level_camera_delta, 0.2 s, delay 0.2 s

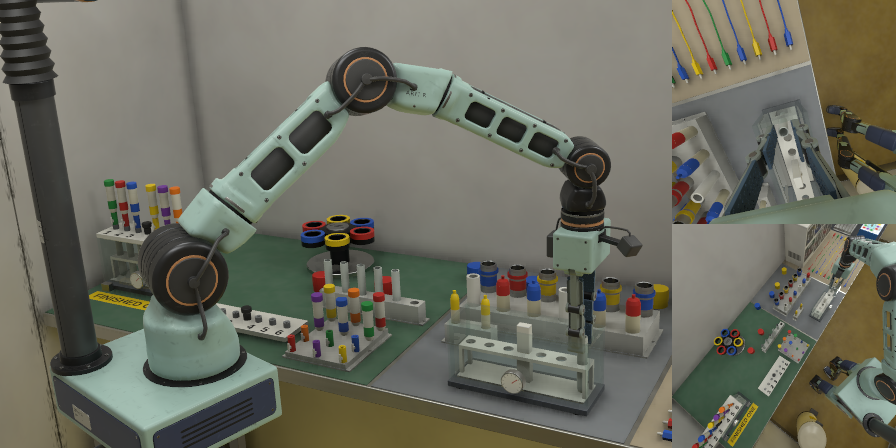R 336 660 1316, 0 100 -1, -54 -1 -84, 27. Base. Camera 1640, -2 32 95, 100 7 0

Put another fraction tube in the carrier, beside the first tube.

R500492500 B500500500
